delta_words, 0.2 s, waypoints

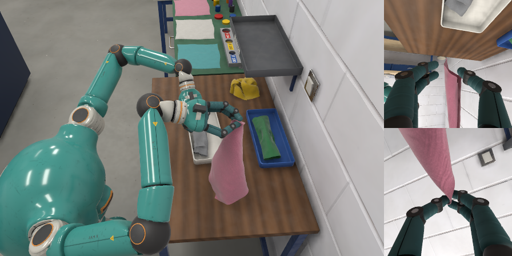R 114 597 569, 95 30 6, 4 -32 95, 0, tips 0 -6 143, 12 7 145, -12 6 145. L 12 858 792, 23 64 -73, 96 -2 29, 36, tips 0 27 145, 12 -26 147, -12 -26 147. Base. Camera 1045, -1 74 68, 100 1 0

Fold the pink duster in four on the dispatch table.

R left 9 up 1 near 4 tipaway 0t500505498i500495498m500496498 L right 14 up 10 near 8 tipnear 7 ccw 2 tipright 1 close 1t500500500i500500500m500500500 B500500500
